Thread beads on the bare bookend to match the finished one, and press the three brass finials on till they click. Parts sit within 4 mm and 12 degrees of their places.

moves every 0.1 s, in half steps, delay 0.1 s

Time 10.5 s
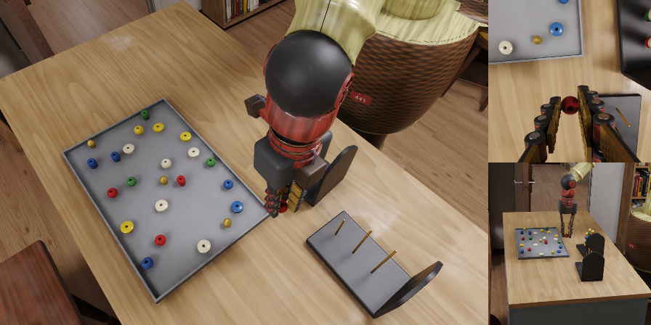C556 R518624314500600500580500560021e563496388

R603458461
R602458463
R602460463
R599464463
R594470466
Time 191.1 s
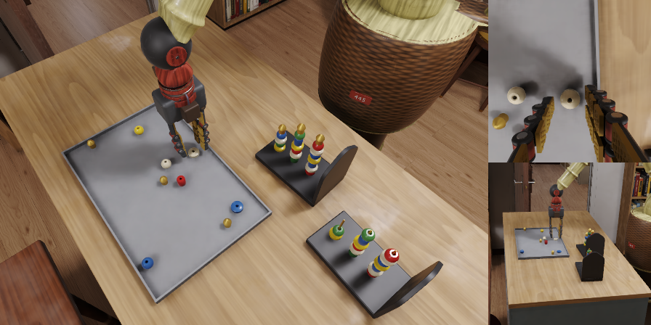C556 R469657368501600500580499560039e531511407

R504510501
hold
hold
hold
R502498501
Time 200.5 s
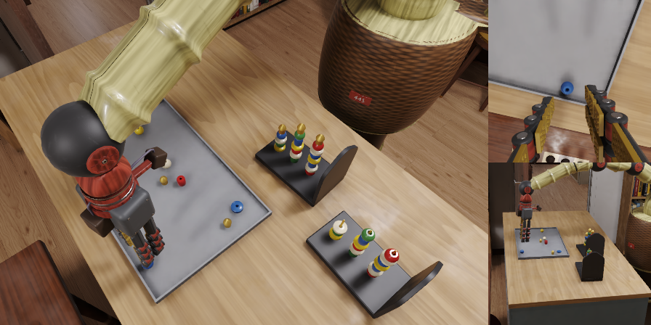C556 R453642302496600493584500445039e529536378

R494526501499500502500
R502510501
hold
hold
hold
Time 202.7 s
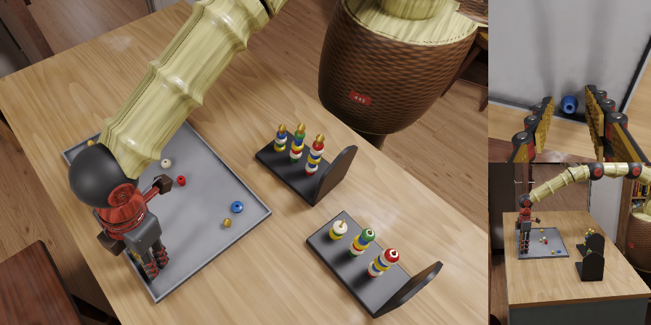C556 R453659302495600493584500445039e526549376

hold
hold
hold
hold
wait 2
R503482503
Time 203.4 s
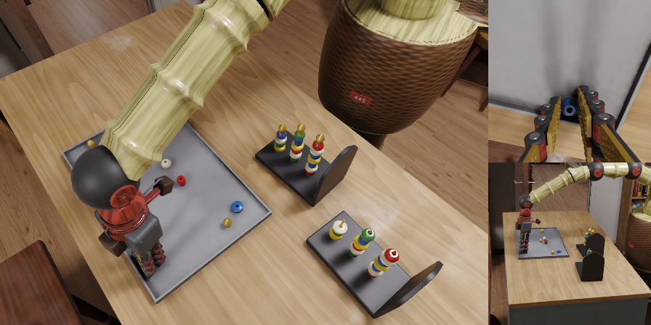C556 R453660302495600492584500445021e526549375

R503468503
R506442502500496500500
R515426504501492498500
R539414506500482500500
R567422514500472500500
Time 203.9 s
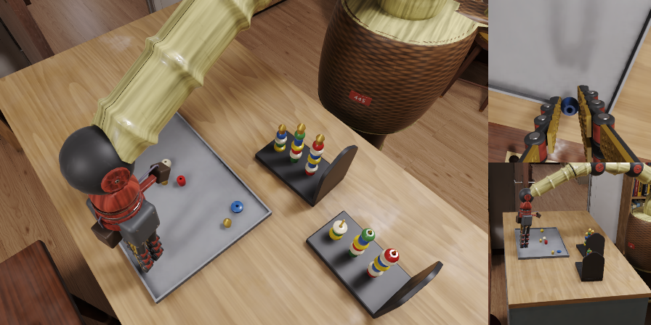C556 R454648302495600492586500449021e528542377

R588436516500464500500
R597450516501462498500
R599466515503462497500
R597476516503460497500
R594480516503460497500
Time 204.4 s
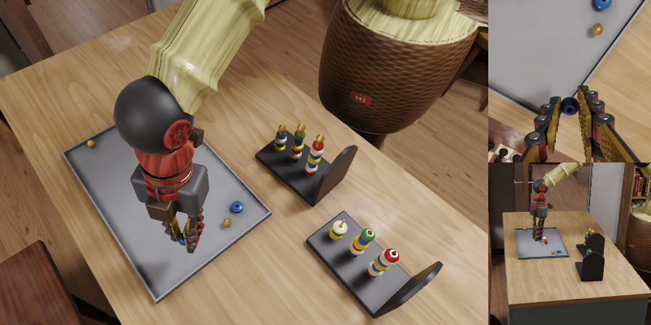C556 R476635306497600491597501477021e540519381

R591478516501460498500
R591478516501462498500
R591478516500462497500
R591478516500460497500
R591478516501460498500
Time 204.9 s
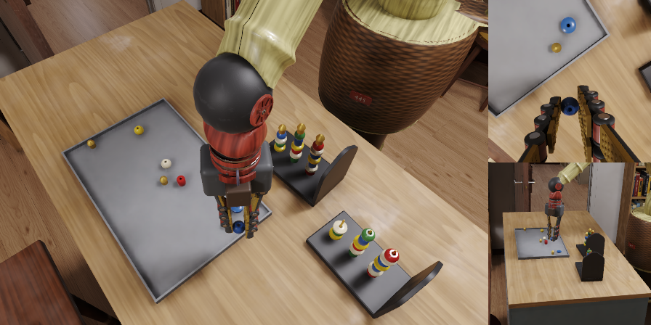C556 R500631309501600491599500512021e552505385

R592478517501460498500
R595478517501462498500
R600476518500462497500
R604476519500462497500
R601478519501464498500
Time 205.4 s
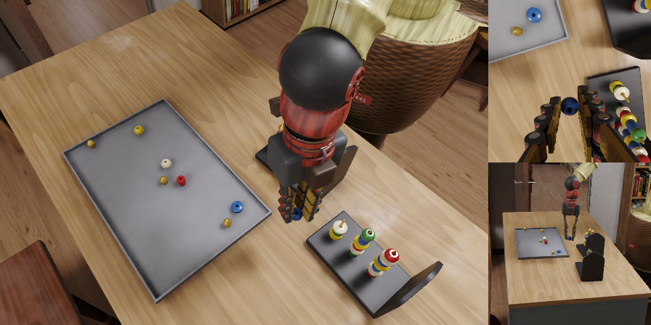C556 R524626313504600492589501545021e565495390

R595484517501470498500
R579496514501482498500
R561510512
R536518510
R516518506498500499500
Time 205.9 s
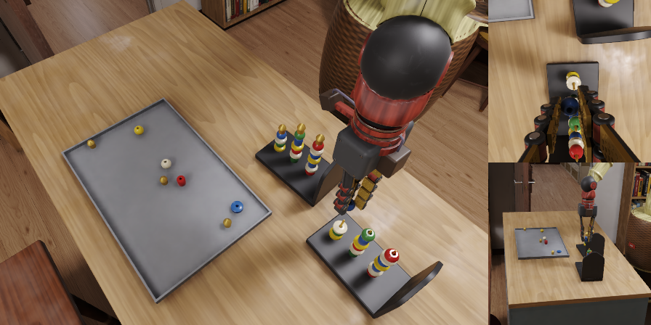C556 R545625316505600493580500560021e576489394

hold
hold
R500496503
hold
hold
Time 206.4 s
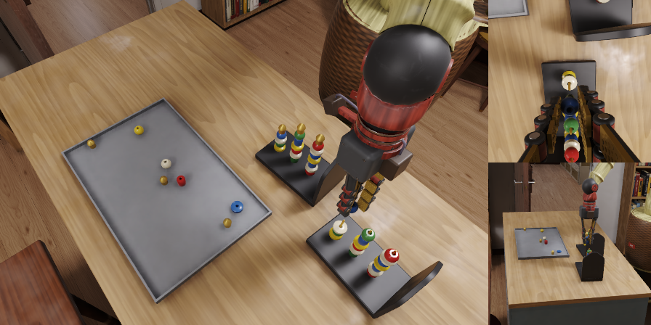C556 R546628316505600493580500560021e576489393

hold
hold
R495496503
hold
hold
hold
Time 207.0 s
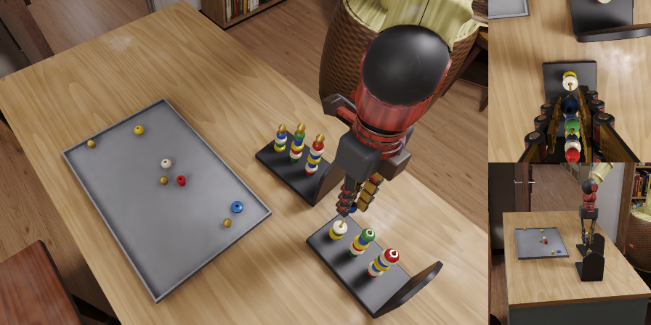C556 R545628316505600493580500560021e576489393

R500508503
R503522503
R503538503
R502544501
R500540503
R500530503
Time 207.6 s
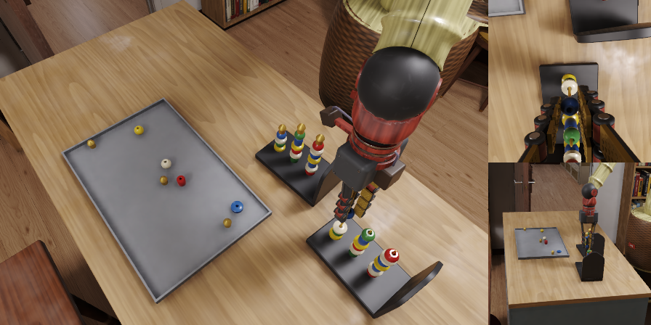C556 R546635316505600493580500560021e574493390

R499524504
R499528504500500500518
R499528504
R500524503
R499512502
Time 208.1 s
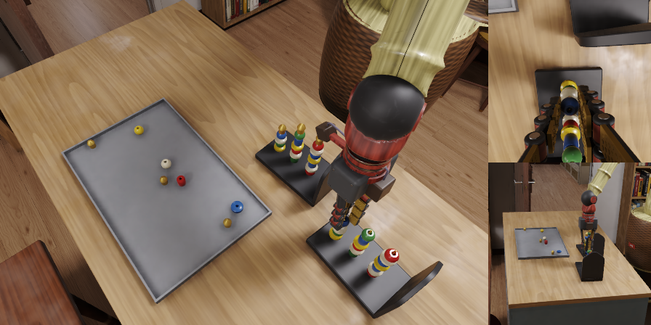C556 R546643316506600493580500560021e573498386

hold
hold
hold
hold
hold
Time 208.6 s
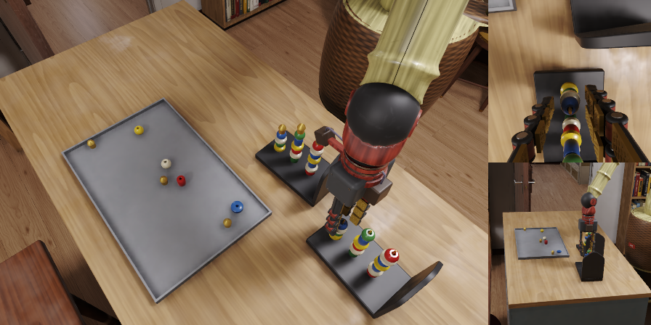C556 R546645316505600493580500560039e572499385

hold
R500484503
R499470504
R499444504
R497426503500504500500
R489416504500518500500
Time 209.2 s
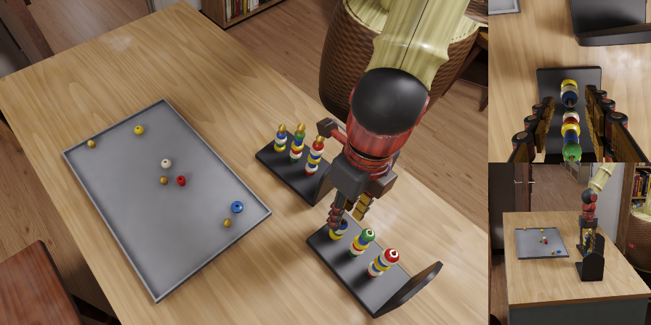C556 R546638316505600493580500560039e573496388

R478420505502530501500
R464430506502536501500
R454442506503536500491
R445456506503538500500
R440466507504538501500
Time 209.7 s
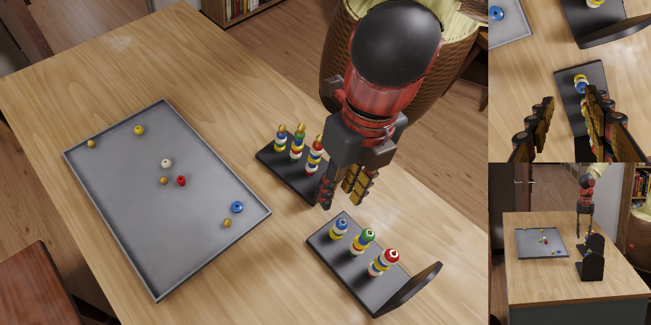C556 R538621317503600493593500536039e575487395

R440478510504538501500
R440482510504538501500
R441488511504538501500
R440490510503538503500
R441496511504538501500
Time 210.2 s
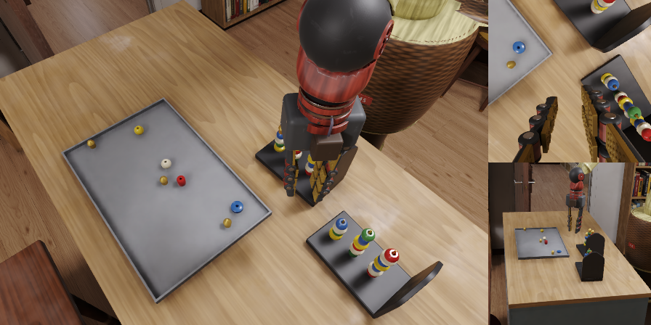C556 R523617319501600496600499503030e569488396

R440498510504538501500
R440504510504536501500
R441506508502536501500
R443514509502538501500
R444518511502538501500
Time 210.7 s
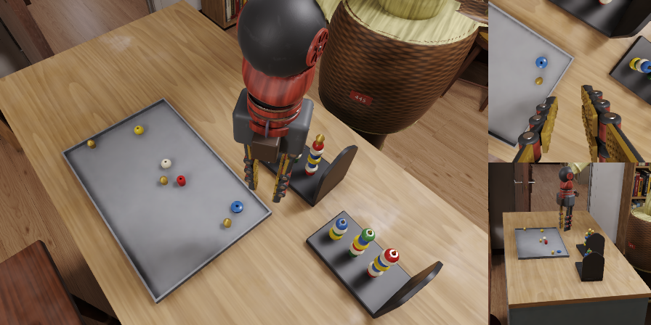C556 R507618320500600499596500470030e562492394

R447530510503538500500
R451538509500538500500
R457548508500538500500
R464554506499536502500
R472562505499534502500
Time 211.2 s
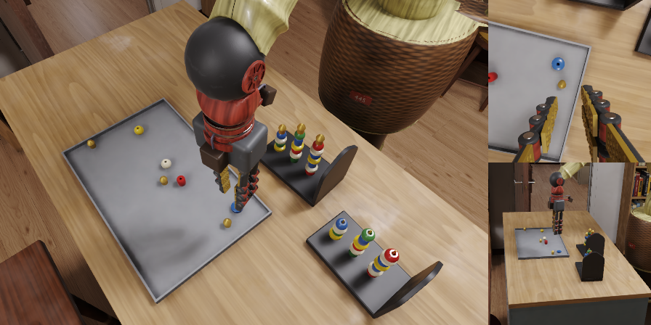C556 R495628322501600500580500440030e552500390

R481564505499532502500
R489558504499522502500
R495550503499512502500
R497538503
R499526502
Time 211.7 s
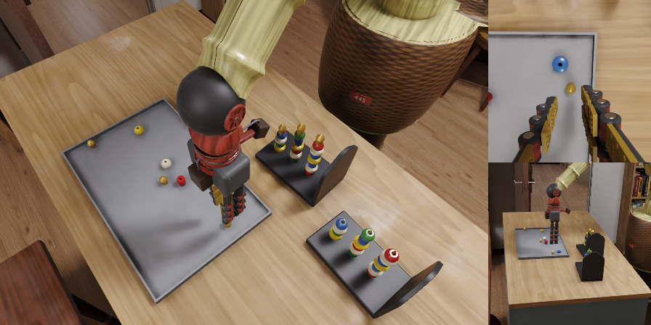C556 R490643323500600500567500425030e546510386

R500514503
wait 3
R502496501
hold
R503496500
hold
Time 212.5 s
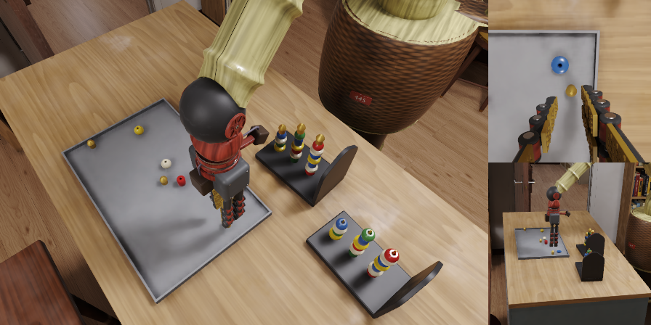C556 R490646323500600500567500425030e545512385

hold
hold
R503504503
R503514503
R504530501
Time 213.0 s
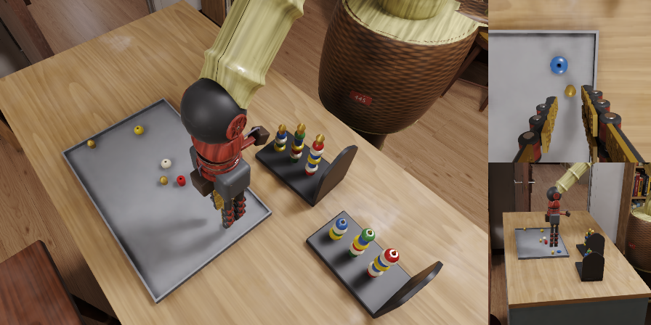C556 R491647323500600500567500425030e545512385

R503538500
R502542501
R502538501500500500470
R502526501
R503516503
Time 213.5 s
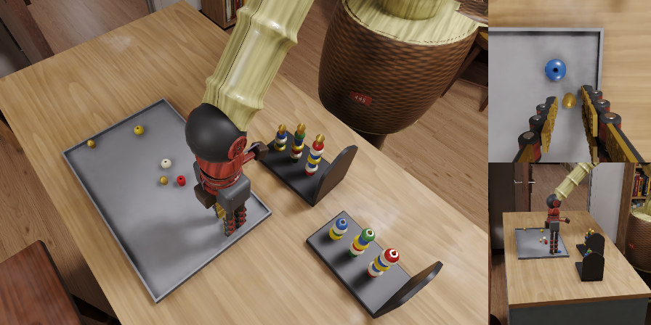C556 R491657322500600500567500425030e543518382

R500504503
hold
hold
hold
hold
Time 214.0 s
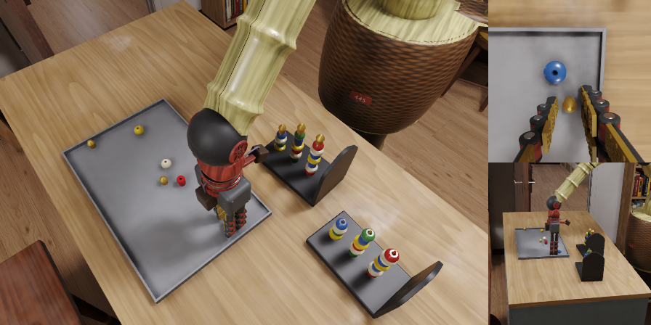C556 R491659322500600500567500425026e543519382

hold
hold
hold
R502482501
R502466501
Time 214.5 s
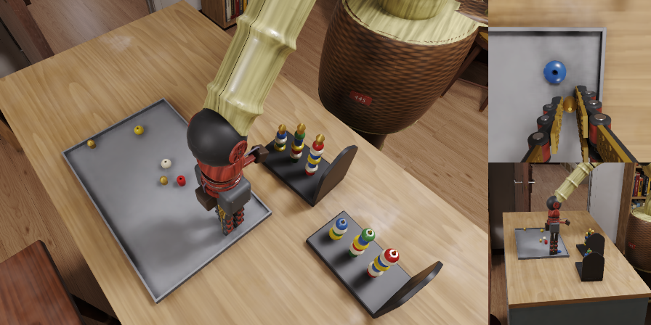C556 R491659322500600500567500425015e543519382

R504440498500494500500
R511424499500486500500
R526416493500474500500
R542424488501466498500
R554436482503462500500
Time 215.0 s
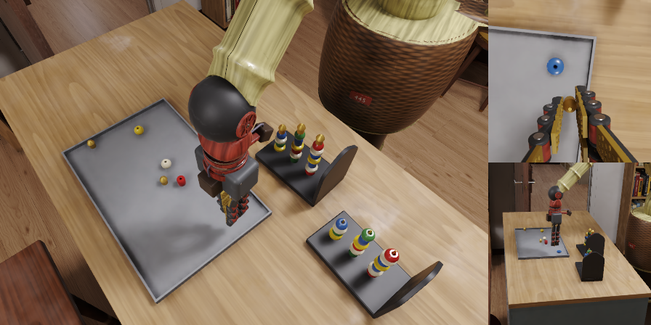C556 R494643321500600499576500435015e547510385

R559448479501460498500
R560458478500460500500
R559462482500460500500
R559466482501460498500
R559468482500460497500
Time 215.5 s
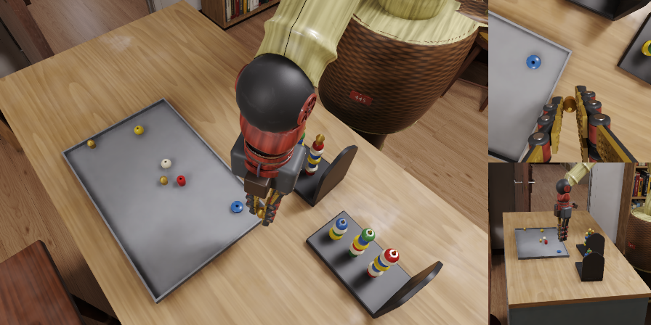C556 R509632316499600500594501465015e558501386

R558470481500460497500
R556468479498460499500
R557470482500460500500
R557470482500460500500
R558468481500460500500
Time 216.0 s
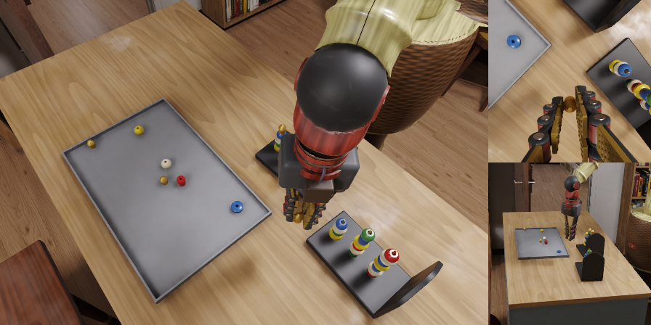C556 R524625310499600500600501500015e566496386

R558468481500460497500
R559470482500460497500
R561468480500460497500
R565466479500460500500
R568466478500460500500
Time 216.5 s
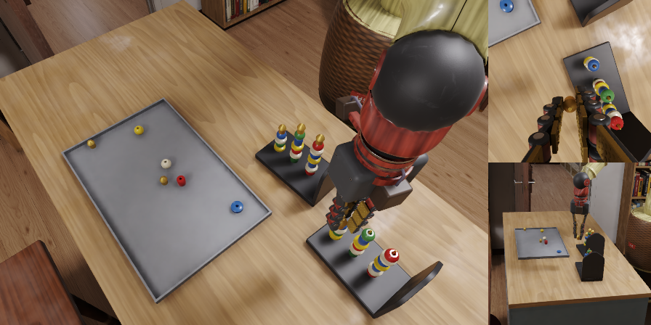C556 R539617304500600500594500535015e574492386

R570466478500462500500
R569468477498466499500
R565480479500476497500
R557494482500488497500
R537508490
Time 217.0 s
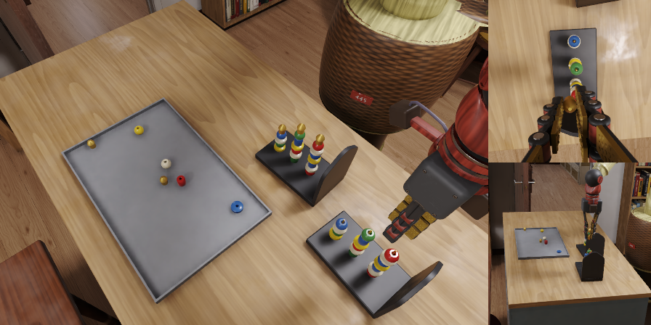C556 R557611298500600500581500559015e583489386

R518514494
R504510501500500500500
hold
hold
hold
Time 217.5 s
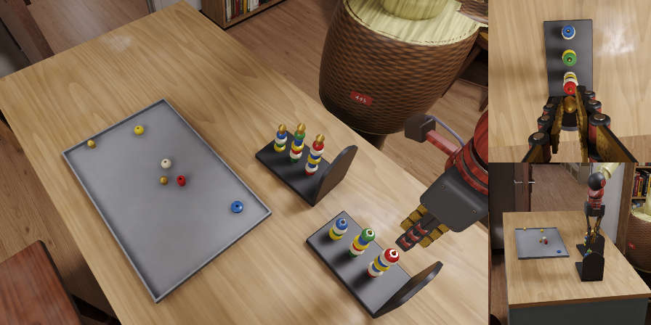C556 R561614296500600500580500560015e585491384

hold
hold
hold
R498496506
hold
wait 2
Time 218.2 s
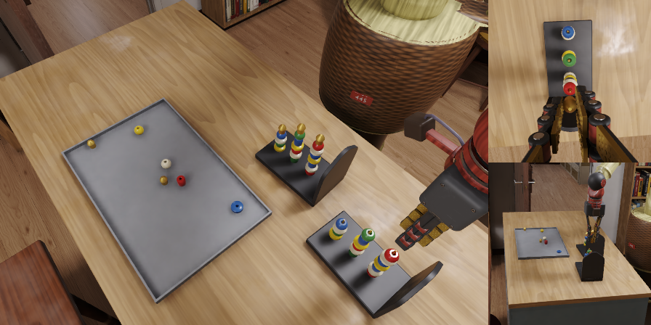C556 R560614297500600500580500560015e585491384

R500506503
R502516501
R502532501
R502540501
R500540503
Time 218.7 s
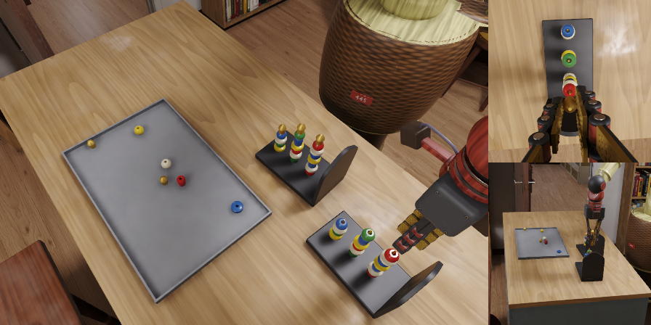C556 R561619296500600501580500560015e585492382

R500528503
R499518504
R501512506
R499506504
hold
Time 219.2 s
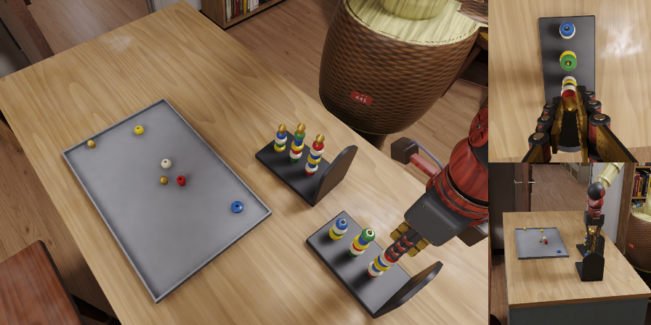C556 R561626296500600500580500560015e584496380

hold
hold
R500500503
R500506503
R499510504
R499510504
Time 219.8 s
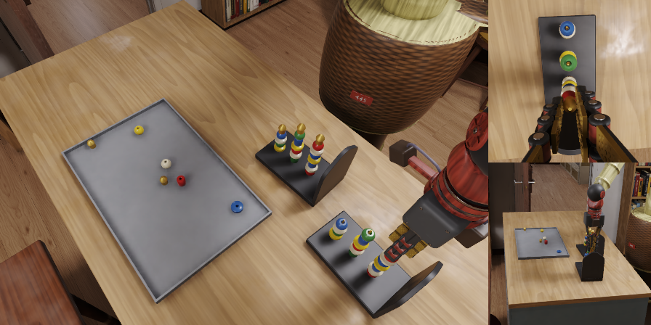C556 R561627296500600500580500560015e584496379

R501514506
R501518506
R501520506
R501518506
hold
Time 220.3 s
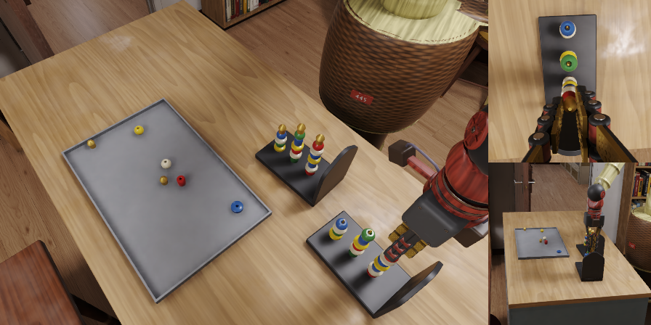C556 R561627296500600500580500560015e583497378

hold
R501510506
R501504506
R500496503
R500492503
R500490503
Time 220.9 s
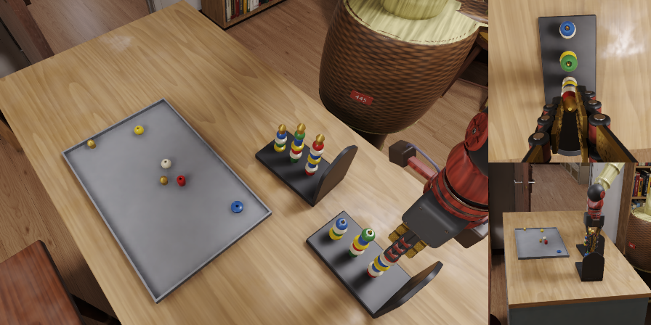C556 R561627296500600500580500560015e584497379

hold
hold
R501494506
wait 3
R501494506500500500519
hold
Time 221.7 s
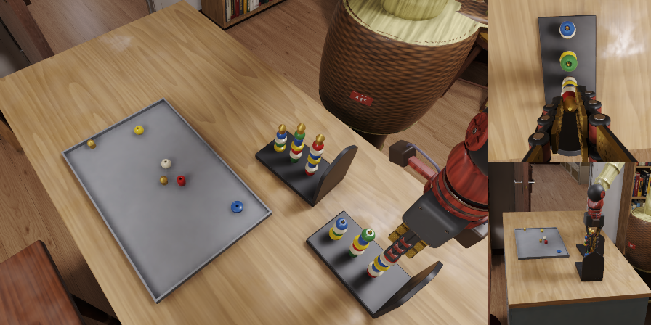C556 R561627296499600500580500560015e584496379

hold
hold
hold
hold
R499500502
hold
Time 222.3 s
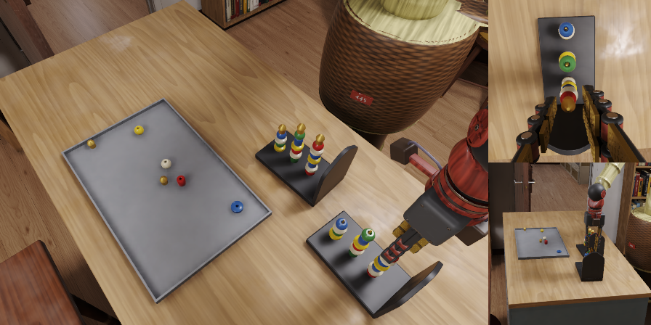C556 R561627297499600500580500560034e584496379

R499492502
R499476502
R497456503498498499500
R493436505
R480428512500496500500
